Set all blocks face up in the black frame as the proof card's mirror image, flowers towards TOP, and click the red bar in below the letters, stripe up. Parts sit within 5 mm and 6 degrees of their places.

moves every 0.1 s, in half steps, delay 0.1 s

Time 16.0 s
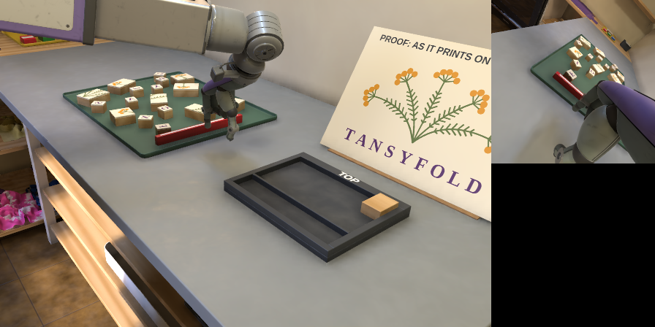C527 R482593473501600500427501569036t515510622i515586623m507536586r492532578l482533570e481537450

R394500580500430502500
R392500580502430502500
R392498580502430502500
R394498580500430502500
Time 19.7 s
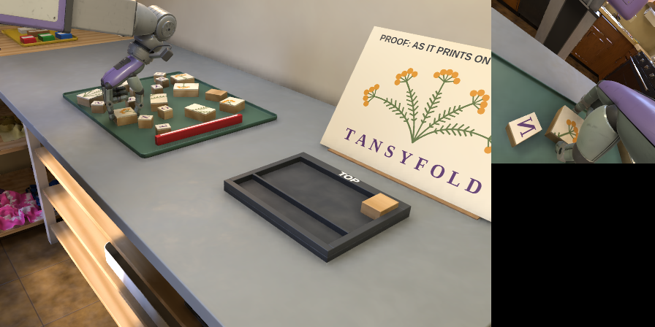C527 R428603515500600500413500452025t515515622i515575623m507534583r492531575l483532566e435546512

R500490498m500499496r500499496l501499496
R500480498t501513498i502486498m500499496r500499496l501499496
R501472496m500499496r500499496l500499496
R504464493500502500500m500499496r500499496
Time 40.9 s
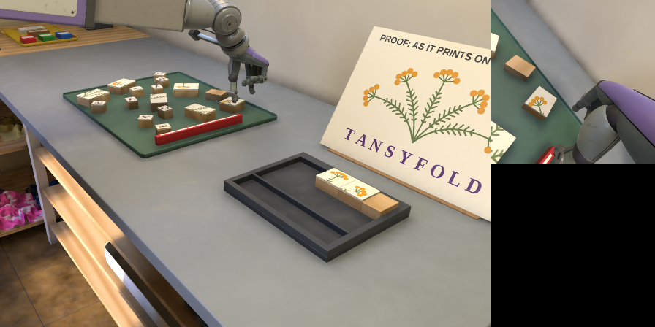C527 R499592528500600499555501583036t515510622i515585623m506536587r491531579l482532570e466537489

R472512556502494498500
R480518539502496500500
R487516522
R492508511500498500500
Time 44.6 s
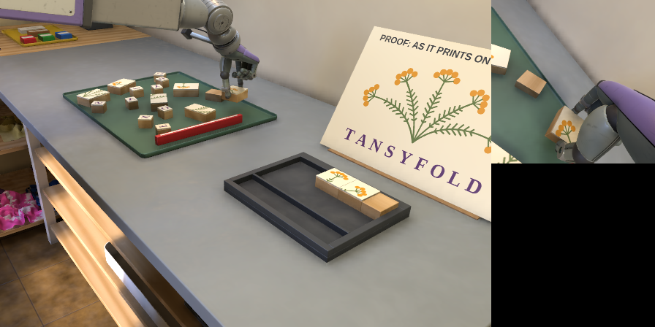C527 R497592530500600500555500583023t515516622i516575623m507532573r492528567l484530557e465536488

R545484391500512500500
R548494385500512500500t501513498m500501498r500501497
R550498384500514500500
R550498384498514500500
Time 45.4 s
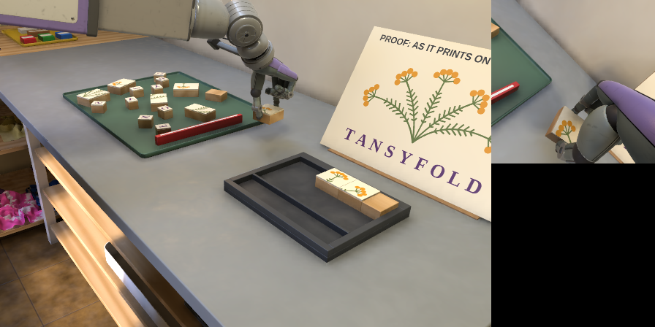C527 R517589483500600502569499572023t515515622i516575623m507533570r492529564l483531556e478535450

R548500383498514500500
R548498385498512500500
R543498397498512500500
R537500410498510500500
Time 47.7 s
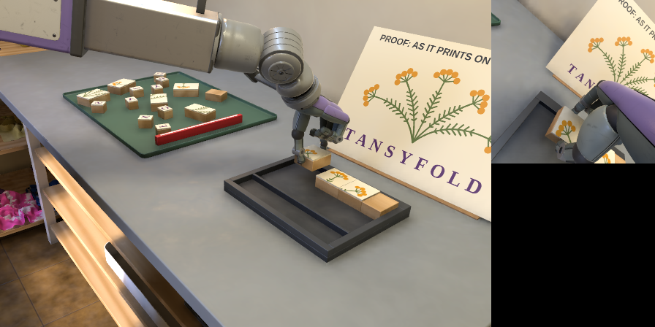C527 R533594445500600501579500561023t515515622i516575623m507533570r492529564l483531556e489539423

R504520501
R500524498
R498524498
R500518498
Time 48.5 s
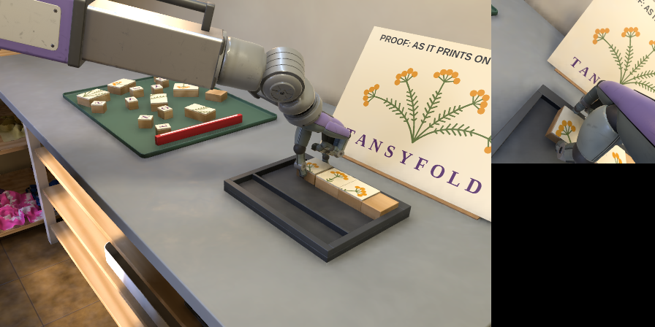C527 R535601445500600502580499560024t515515622i515575623m507533570r492529564l483531556e491545423

R500498500r499500500l501500500
Ri500501500r500500499l501500500
R500498500t500499500i500501500r500500499
Rt500497500i500503500
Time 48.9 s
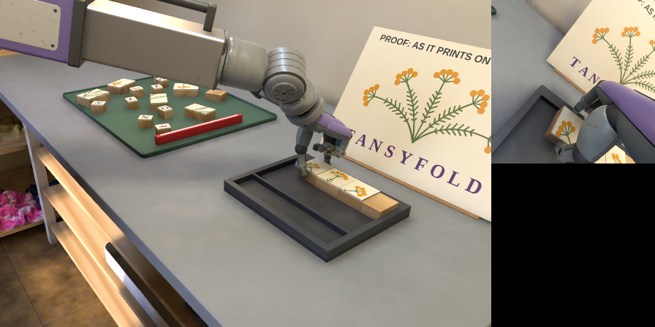C527 R536601445500600502580499560026t515513622i515576623m507533570r492529565l483531556e491545423

Rt500493500i500507500m500500505r500500503l500499504
Rt500492499i500509499m500501511r500501507l499500508
Rt500496500m500501511r500501505l499500507
R500490500t499500500i500503500m499502510r500500503l499501509
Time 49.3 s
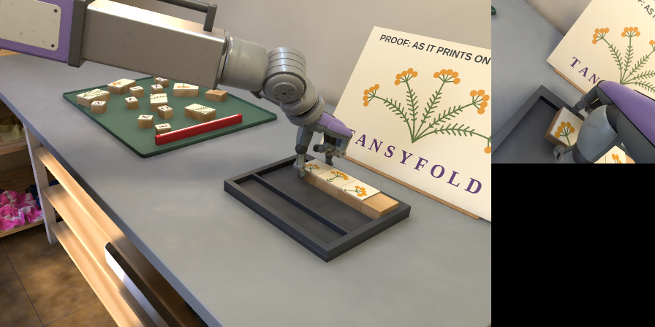C527 R536601445500600502580499560037t515506622i515584623m507533577r492529570l483531561e491545423

R498482500t500503500m499503507r500501503l500501506
R495474505500502500500t500503500m499503505l500502504
R491468516500506500500t500503500m500501503r499501503l501501502
R482468537500510500500t500502500m500501502r499501503l500501503
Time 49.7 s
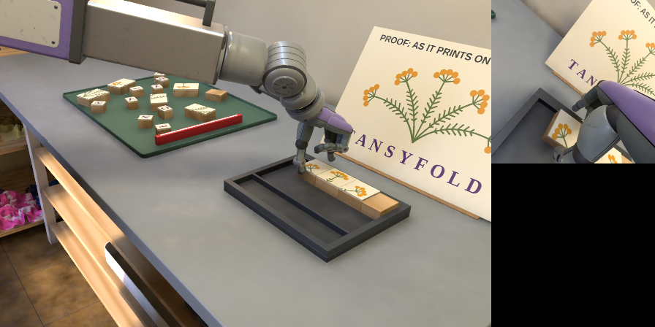C527 R535597446500600502580499559037t515508622i516586623m506536585r492530574l482532567e490541424

R472474556500514500500r499501503l500500503
R462484578500520500500r500501503
R455492593500526500500
R451498602500528500500
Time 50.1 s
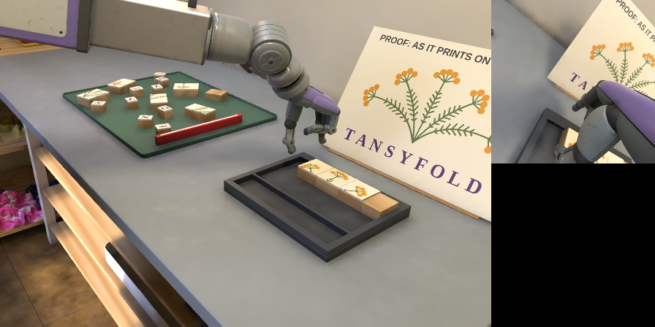C527 R529593459500600502587499549036t515510622i516586623m506536587r491531578l481532570e481538439

R448498606500528500500
R447498608500530500500
R447498610500530500500
R447498610500530500500
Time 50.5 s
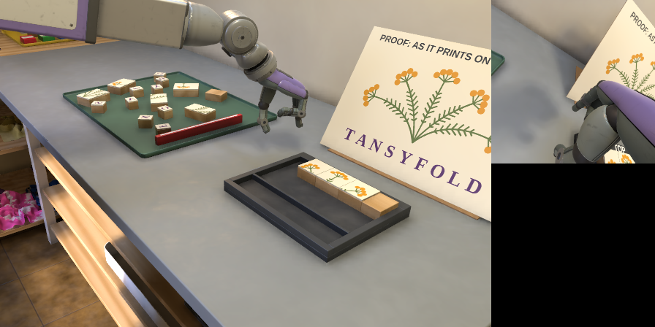C527 R519593481501600501596499530036t515510622i516586623m506536587r491531578l481532570e469537462

R447498610500530500500
R447498610500530500500
R447498610500530500500
R447498608502530500500
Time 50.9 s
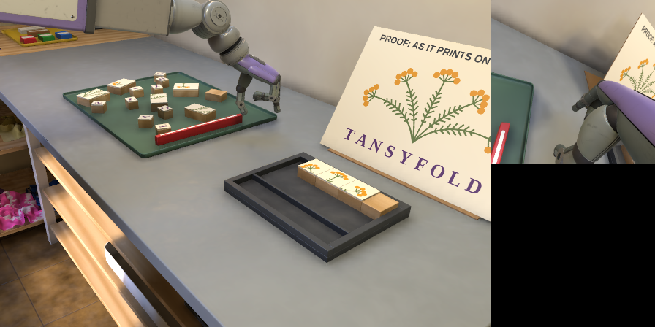C527 R508593504501600500600499509036t515510622i516586623m506536587r491531578l481532570e458538487

R447498608502530502500
R449498608502530502500
R449498608500530502500
R447498608500530500500
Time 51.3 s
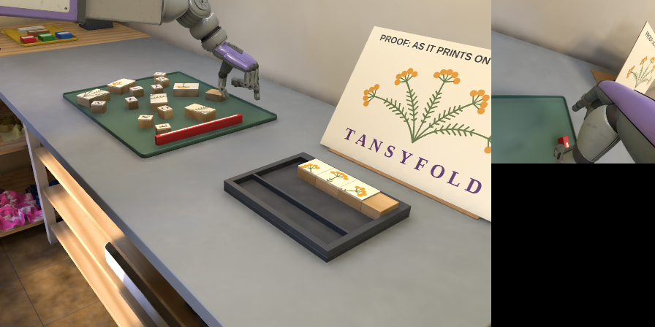C527 R497592527501600500599499486036t515510622i516586623m506536587r491531578l481532570e450538512

R448500604500528500500
R452500596502526502500
R461502582502522502500
R469510563500518502500
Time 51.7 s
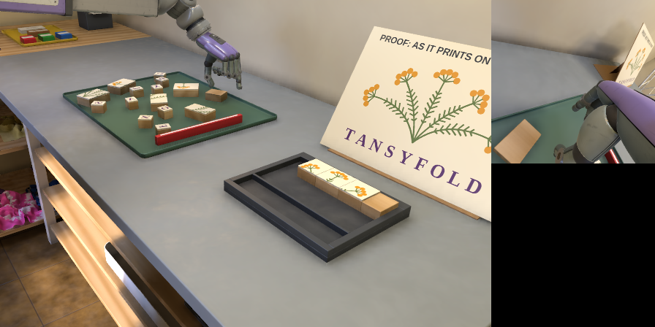C527 R487593548500600500594500467036t515510622i516586623m506536587r491531578l481532570e444538536

R478516547500514500500
R486516530
R491512514502504500500
R495506505
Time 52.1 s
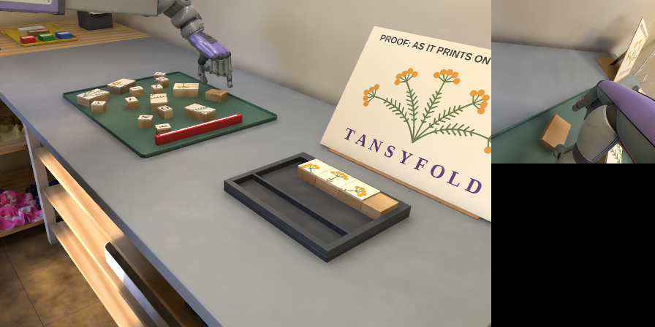C527 R482596557501600500591499459036t515510622i516586623m506536587r491531578l481532570e442541545

R498502500
hold
hold
hold
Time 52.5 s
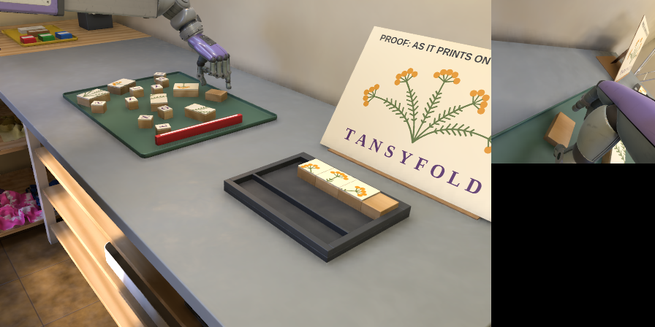C527 R482597558500600500591500458036t515510622i516586623m506536587r491531578l481532570e442542545

hold
R501498496
R503496496
hold
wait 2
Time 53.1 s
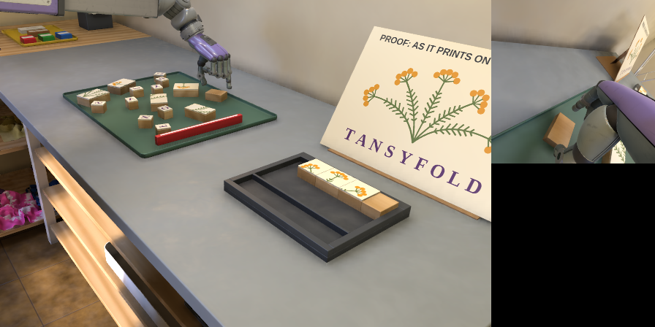C527 R482597558500600500591500458036t515510622i516586623m506536587r491531578l481532570e442542545

R499508496
R499518496500500502500
R498524498
R500522498i499498500
R500516498t500504500i499494500
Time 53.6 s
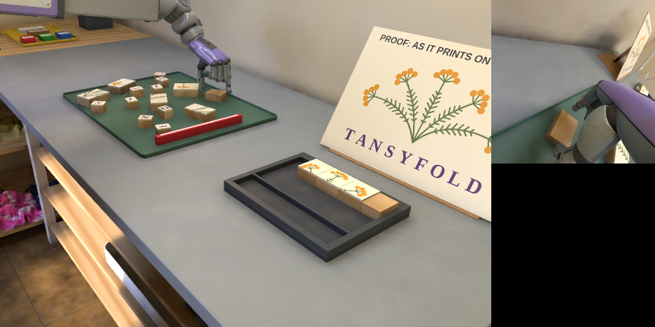C527 R482601558499600500591501458036t515510622i516586623m506536587r491531578l481532570e442546545

R498512498t500507500i499491500
R498506498t500510500i500494500
Rt500508500i500494500
Rt500497500i500498500
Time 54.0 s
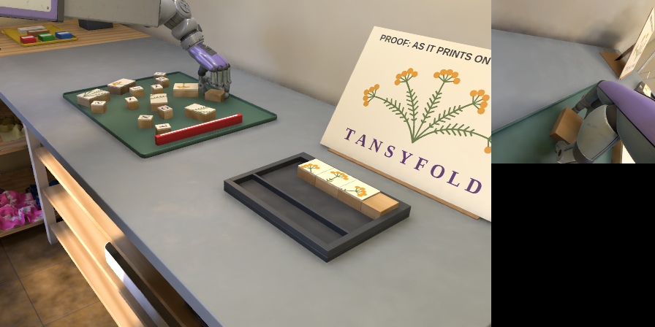C527 R482604558500600500591500458026t515516622i515578623m506536587r491531578l481532570e442547545

Rt501500500i501492500m500499498r500499498l501500499
Rt501505498i501488499m500498496r500499496l502499496
Rt501510498i501488499m500498496
Rt501513498i501487499m500498496r500499496l502499496
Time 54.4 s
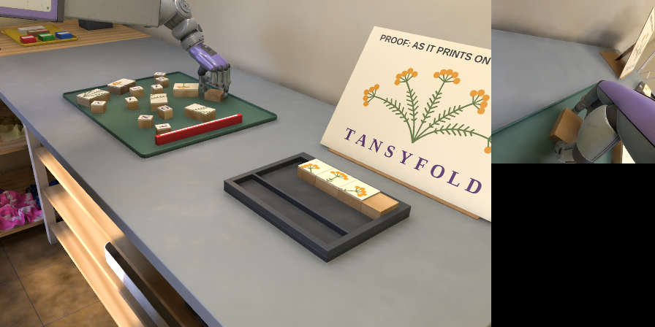C527 R482604558499600500591501458025t515515622i515575623m506535584r492531575l483531567e442547545

R501494496t500514498m500498496r500499496l502500496
R501490496m500498496r500499496l501500496
R498480498m501499496r500499496l501499496
R498470498t501513498m501499496r500499496l500499496
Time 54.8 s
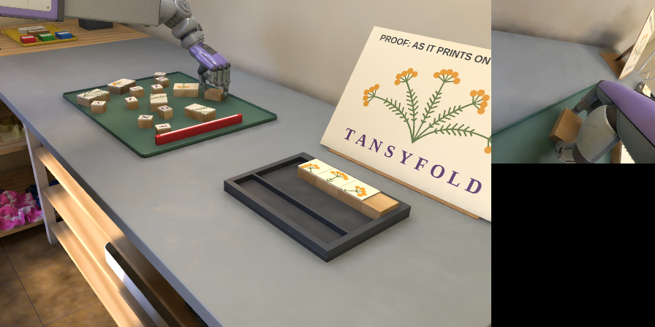C527 R482602558499600500591501458024t515515622i515575623m506533579r492529572l484531562e442546545

R502462492m500499496r500499496
R508460483500496500500m500499496r500499496l500500498
R515462466500490500500m500499496r500499496l501501498
R521468447500484500500
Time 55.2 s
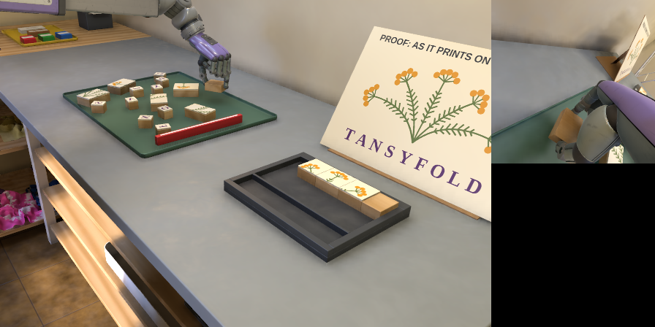C527 R484595555499600500592501461023t515515622i515575623m507532574r492528568l483530558e443540541

R532470423500478500500m500500497r500500497l500501499
R540472404500472498500
R545480391500470498500
R548492385500468500500m500501498r500501497
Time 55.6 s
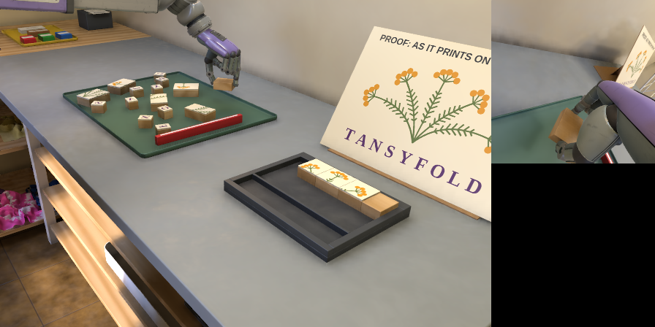C527 R491590536500600500598500479023t515515622i515575623m507532572r492528566l483531557e447535519

R548498383500466500500
R548498383500466500500
R548498383500466500500
R548498383500466498500
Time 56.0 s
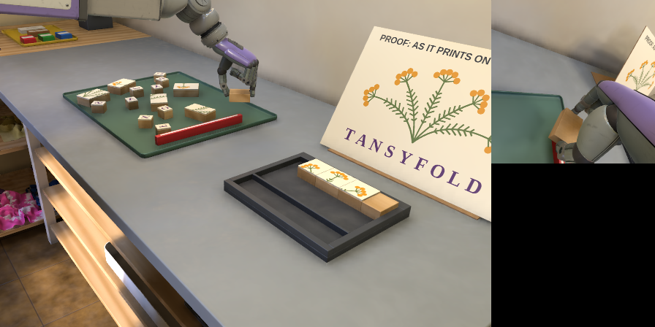C527 R502590513499600500600501504023t515515622i515575623m507532570r492529564l483531557e455535492

R548498383500466498500
R548498383500466500500
R548498385500466500500
R548498383500466500500
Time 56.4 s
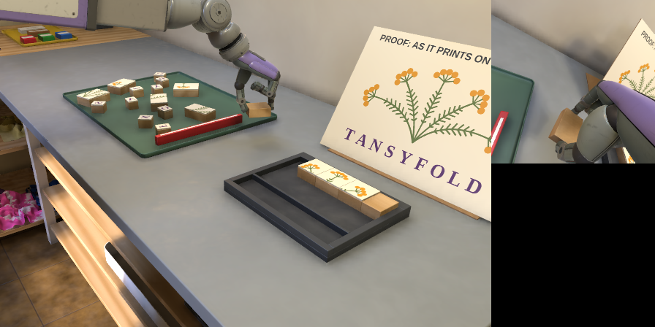C527 R512590489499600500596501529023t515515622i515575623m507532570r492529564l483531557e464534466

R548498383500466500500
R550498386500466500500
R543498397500470498500
R539500410498474498500
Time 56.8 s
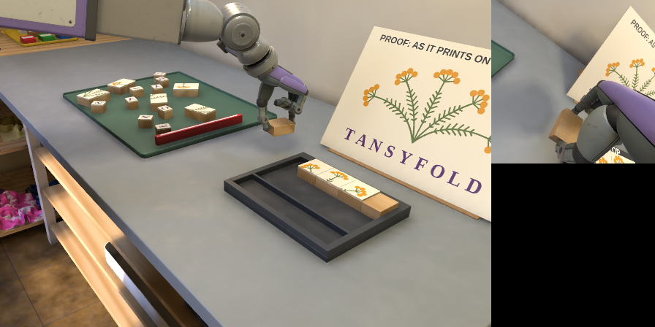C527 R522589466499600500587500550023t515515622i515575623m507532570r492529564l483531557e476535443

R528508430498478500500
R521516449500484500500t502513498l501500500
R513518468500490500500
R506516481
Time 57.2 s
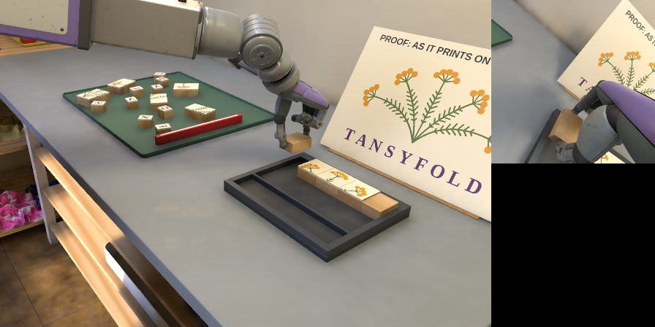C527 R527592454500600500580500560024t515515622i515575623m507532570r492529564l483531556e483537431

R502508490498498500500
hold
R498498500500500500500
hold
hold
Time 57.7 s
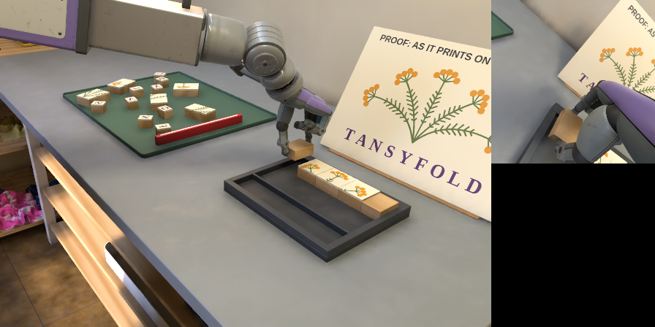C527 R527594453500600500579500561024t516515622i515575623m507532570r492529564l483531556e483538430

R500502500
R500506500500500498500
R500510500
R500510500
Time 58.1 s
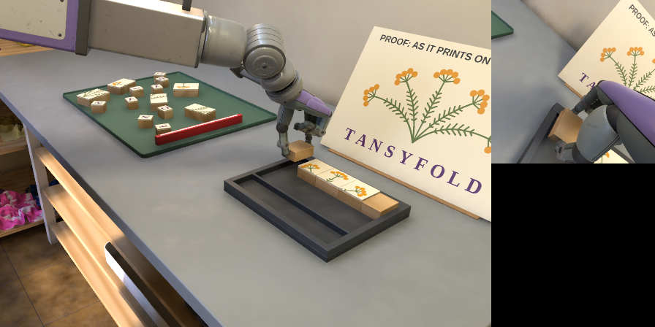C527 R527595453500600500579500561024t516515622i515575623m507532570r492529564l483531556e483540430

R500510500
R500510500
R500510498
R503506496
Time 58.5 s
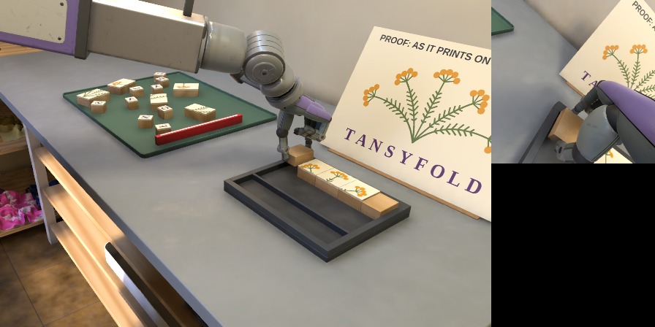C527 R528598453500600500579500561024t516515622i515575623m507532570r492529564l483531556e483542430

R503504495
R501506496
R500508498
R500510500
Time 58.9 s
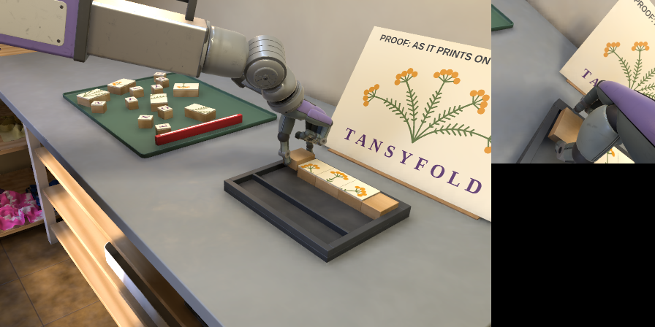C527 R528599453500600500579500561024t516515622i515575623m507532570r492529564l483531556e484543430

R500508500
R502506502
R504502503t500508499i500493499
R504500503t500501500i500499500r500500499
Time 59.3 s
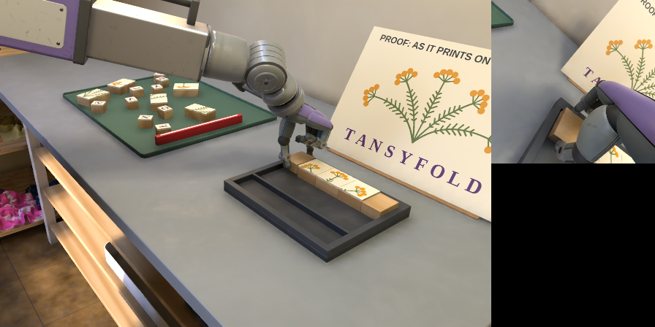C527 R529601453500600500579500561024t516515622i515575623m507532570r492529564l483531556e485544430

R502498502t500499500i500501500r500500501
Rr499500500
Rt500499500i500501500r499500500
Ri500501500r500500499
